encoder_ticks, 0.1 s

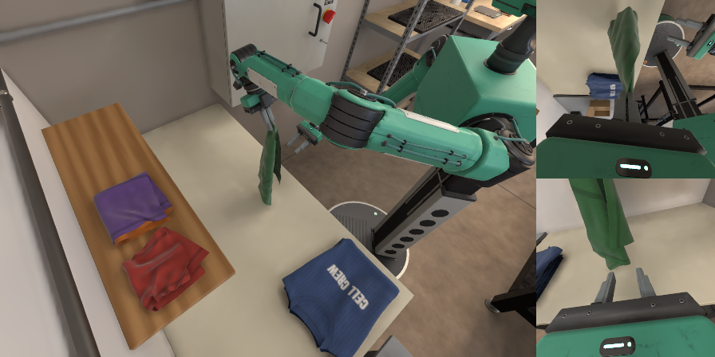R joints 10 23 -35 112 37 -40 -12, 552 -20 967, 59 70 -41, 77 -64 0, 39. L joints 107 14 -114 64 123 -109 1, 637 133 1209, -44 22 -87, -66 -74 14, 2. Torso joints 778. Base. Camera 553 746 1776, 7 -58 -81, -98 -20 5
2163,2315,1646,3326,2472,1588,1908,39,3268,2207,750,2772,3444,813,2062,2,778,0,0,2048

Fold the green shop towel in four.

2168,2315,1646,3321,2479,1592,1906,39,3259,2220,759,2760,3473,818,2123,0,778,0,0,2048
